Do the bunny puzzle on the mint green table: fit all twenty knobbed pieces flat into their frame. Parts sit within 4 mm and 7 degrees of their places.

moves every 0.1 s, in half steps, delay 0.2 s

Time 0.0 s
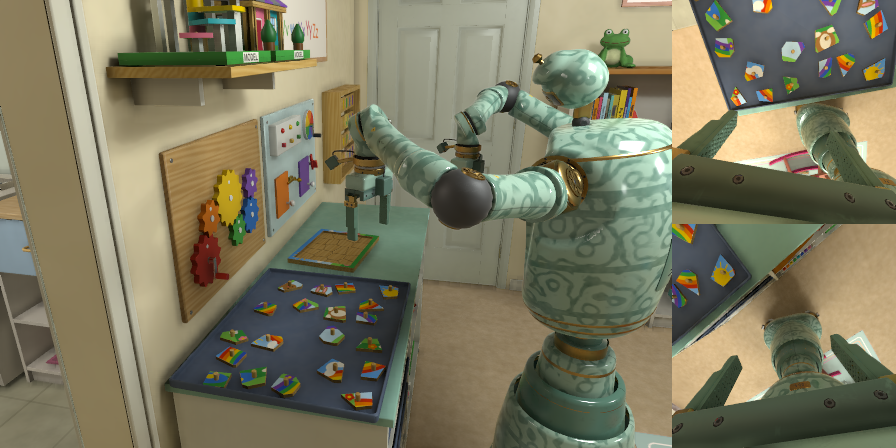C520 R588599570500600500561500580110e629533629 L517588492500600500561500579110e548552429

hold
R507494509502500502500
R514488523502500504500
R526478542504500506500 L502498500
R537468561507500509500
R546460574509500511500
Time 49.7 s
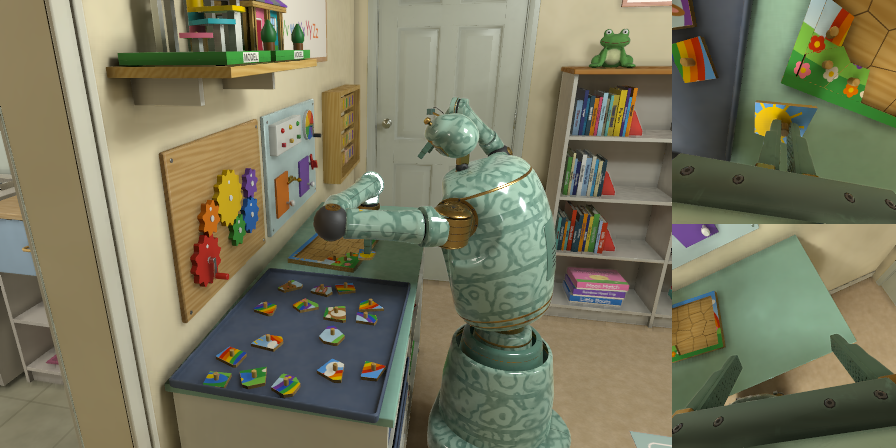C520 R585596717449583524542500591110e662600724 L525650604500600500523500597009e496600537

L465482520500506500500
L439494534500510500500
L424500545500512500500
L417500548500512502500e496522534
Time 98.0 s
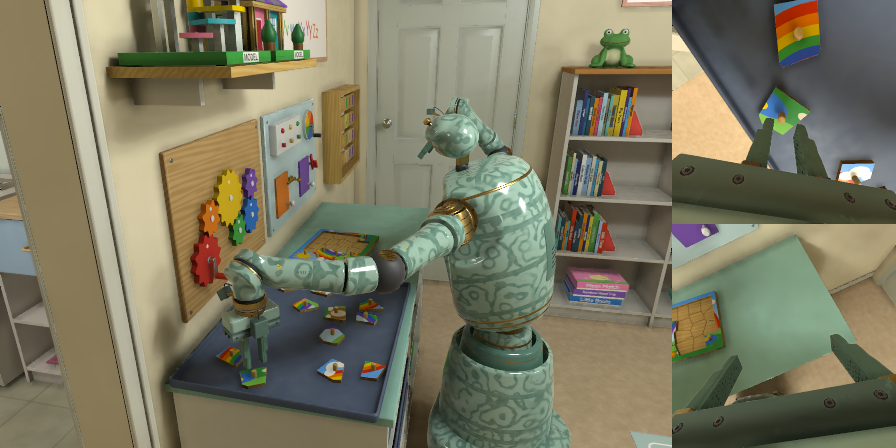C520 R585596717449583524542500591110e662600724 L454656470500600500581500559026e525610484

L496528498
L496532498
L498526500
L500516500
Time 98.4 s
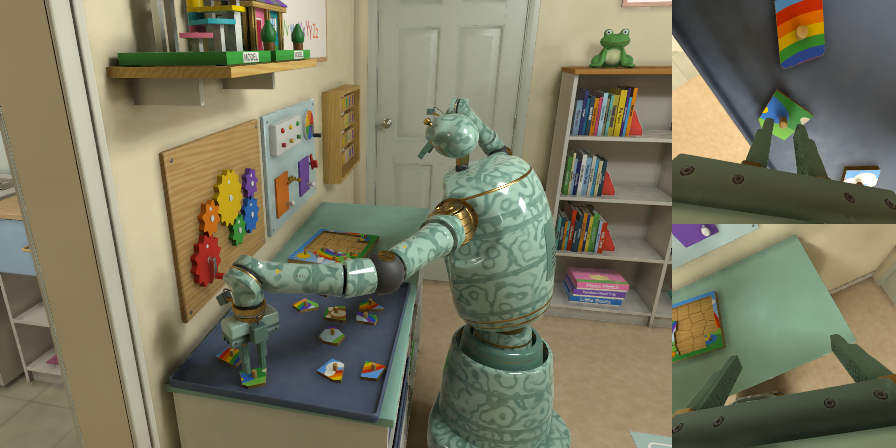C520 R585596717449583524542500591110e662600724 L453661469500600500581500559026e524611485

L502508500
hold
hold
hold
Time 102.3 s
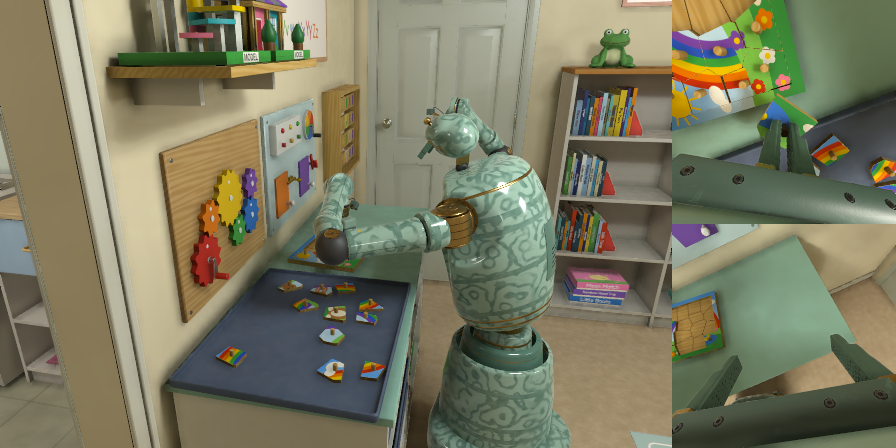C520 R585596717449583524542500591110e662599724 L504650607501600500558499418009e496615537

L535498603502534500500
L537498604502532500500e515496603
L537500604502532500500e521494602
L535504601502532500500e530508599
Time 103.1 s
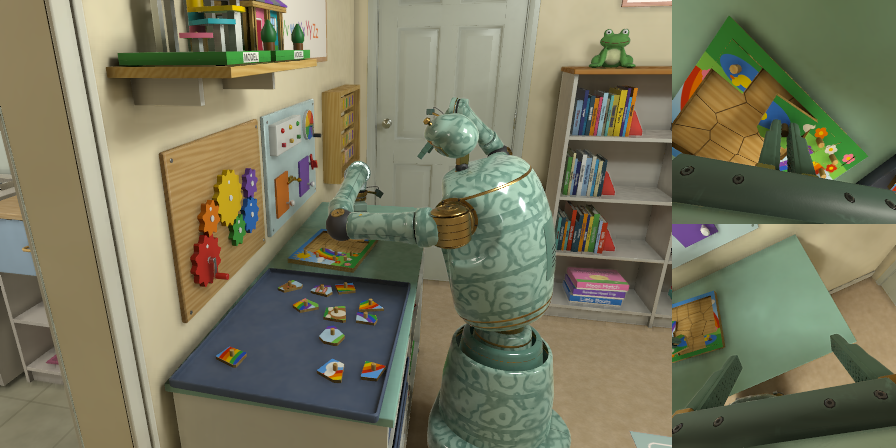C520 R585596717449583524542500591110e662599724 L520653650501600499511499401009e505618582

L501528510502508500500
L498518500
hold
hold
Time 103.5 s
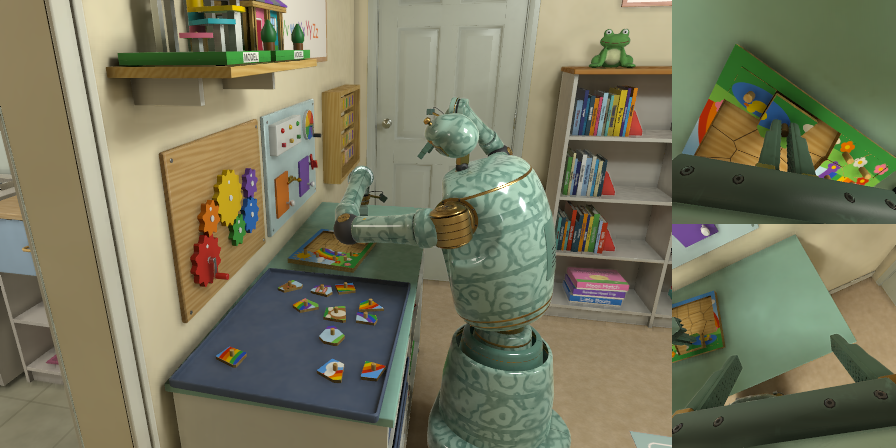C520 R585596717449583524542500591110e662599724 L521658654501600500501500400009e509623586

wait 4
L500500498
hold
L502498498500502500500
hold
L500500500
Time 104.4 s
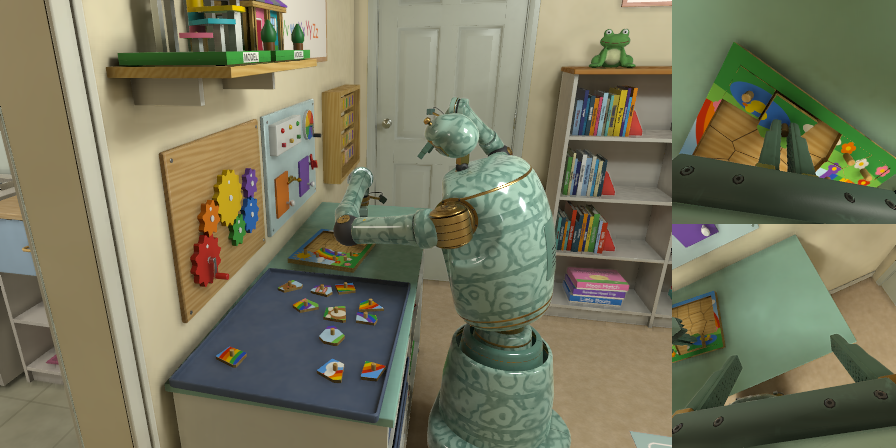C520 R585596717449583524542500591110e663599724 L521658654501600500501500400009e509624585

L498502500
L500504498
L500508498
L500510500
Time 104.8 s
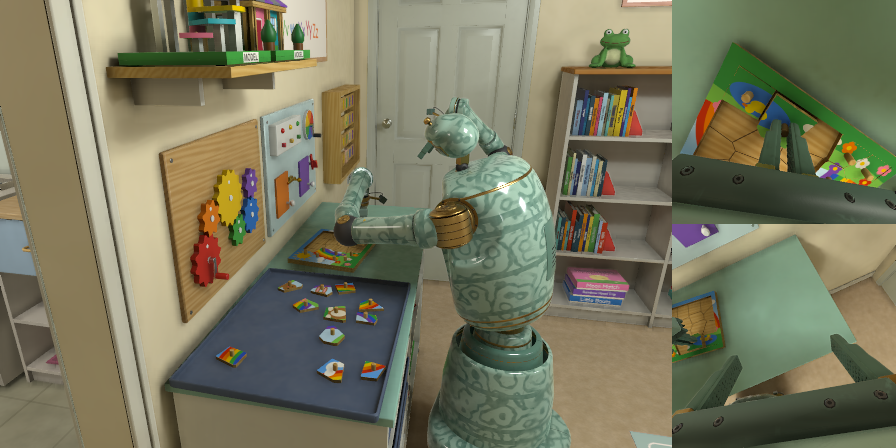C520 R585596717449583524542500591110e663599724 L521659654501600500501500400009e509624585

L502510500
L506510501
L506508501
L504506501
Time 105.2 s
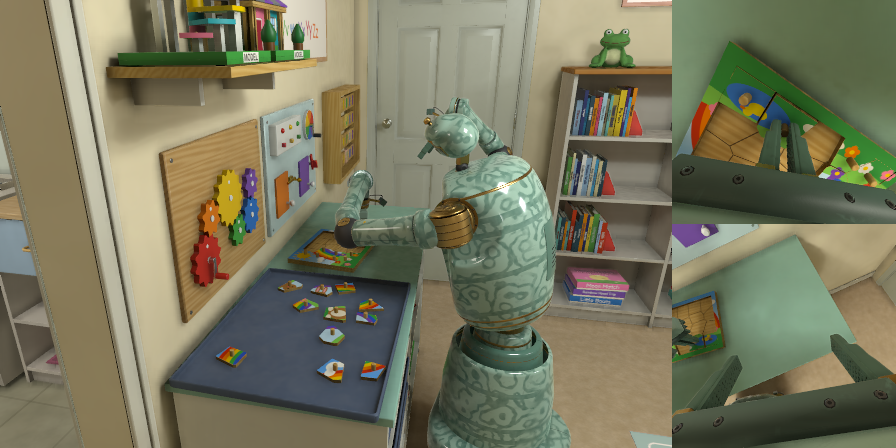C520 R585596717449583524542500591110e663599724 L522661654501600500501500400009e509627585

hold
hold
L502500498498500500517
hold
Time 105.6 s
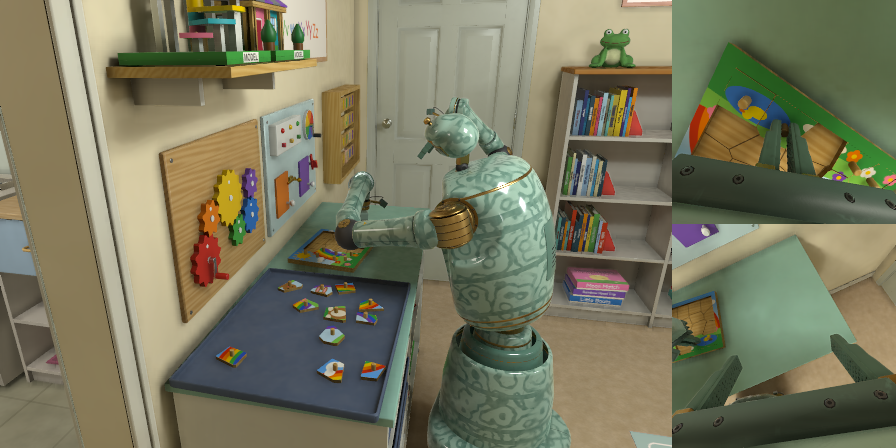C520 R585596717449583524542500591110e662599724 L522662654500600500501500400009e509627585

L500500500500502500500
hold
L500496500
L502480498500498500500
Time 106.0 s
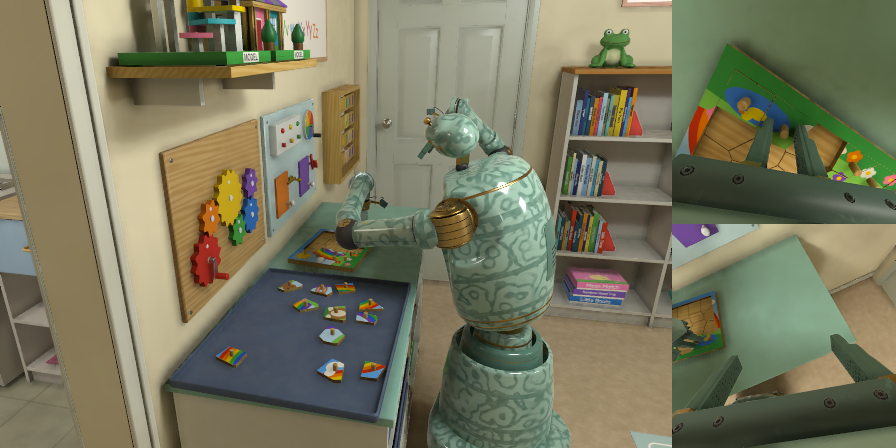C520 R585596717449583524542500591110e663599724 L522663654501600500500500400026e510627585

L501464492500494500500
L502456466500486500500
L504454436500480500500e463462447
L503464412500476498500
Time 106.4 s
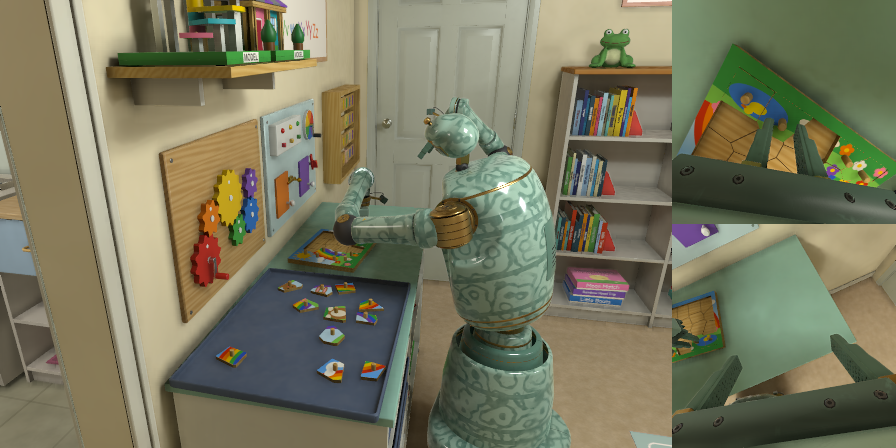C520 R585596717449583524542500591110e663599724 L522657653500600500504500400026e508624585

L503478400500476498500
L500488393500476500500
L498494393498476500500
L496498393498476498500e485492397
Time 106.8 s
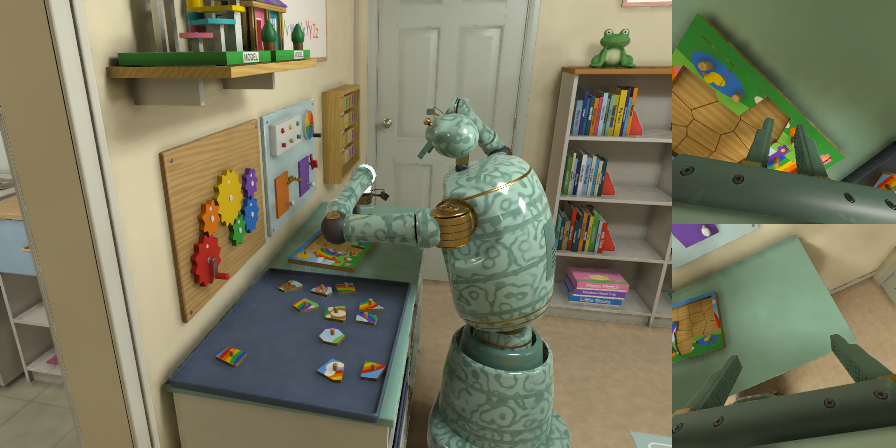C520 R585596717449583523542500591110e662600724 L522651631500600501523501403026e498615564

L492500392498476498500e492498392
L488500390498476498500e501494387
L486500391498476498500e509492384
L481500395498476500500e519494385
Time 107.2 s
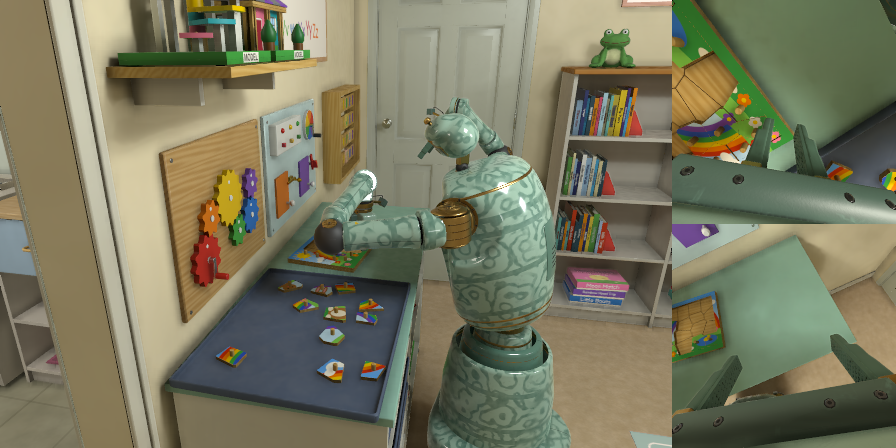C520 R585596717449583523542500591110e663599724 L520650607500600501541501409026e496614540

L477500394498476500500e529496383
L473498396498476500500e541496384
L469500395498476500500
L467500395498476500500
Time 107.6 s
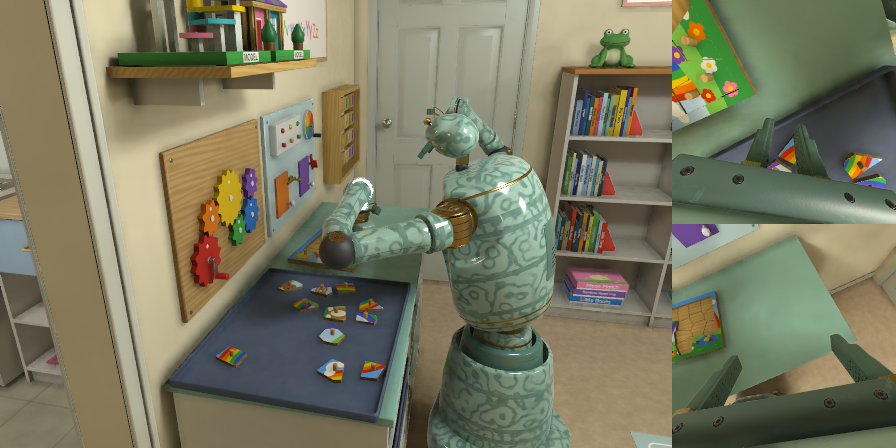C520 R585596717449583523542500591110e663599724 L514650584500600501557501418026e502613514

L463500398498476500500
L457500400498476500500
L454500401500476500500
L452498403500476500500
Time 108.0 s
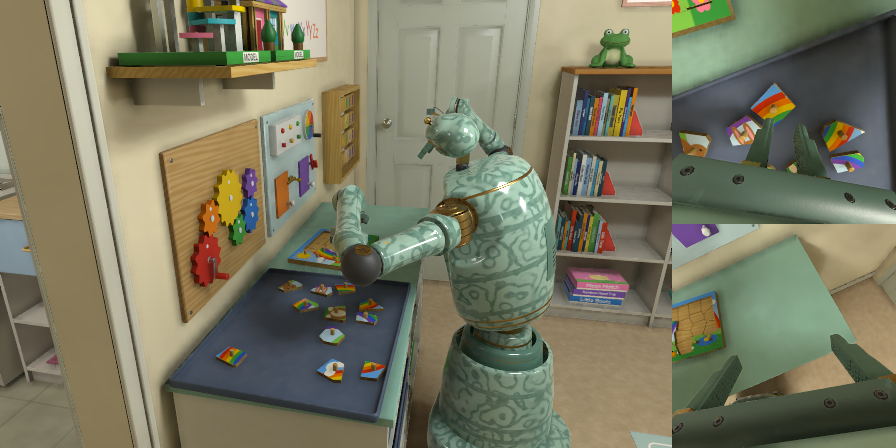C520 R585596717449583523542500591110e663599723 L506651562500600501571500429026e517611492

L448498406498476500500
L443500410498476502500
L441500412498476502500
L439498413498476500500
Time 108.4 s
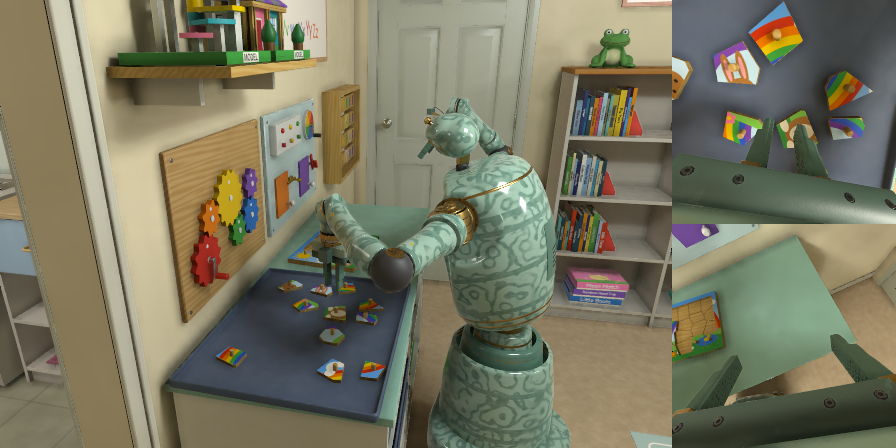C520 R585596717449583524542500591110e663599723 L495650544501600501581500441026e529608482

L436500415500476500500
L432500419500476502500
L430498420498476502500
L425498424498476502500
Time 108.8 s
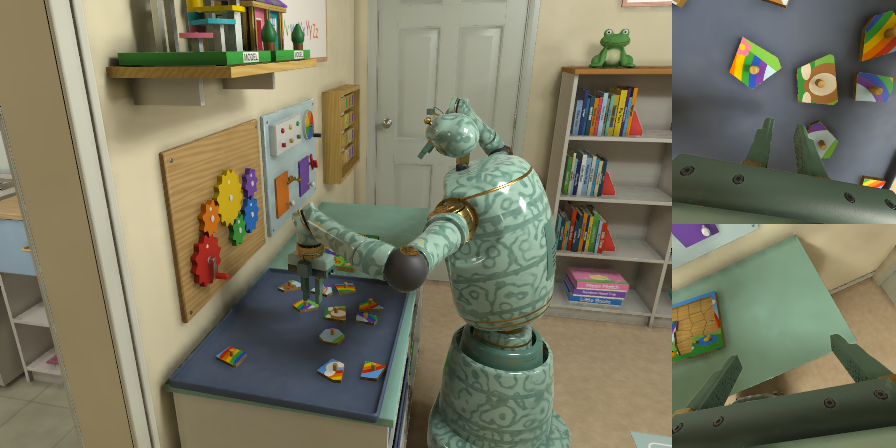C520 R585596717449583524542500591110e663599723 L481651525501600501590500457026e535605477

L423500427498476502500
L420500431498478502500
L418500433498480502500
L416502435500486502500
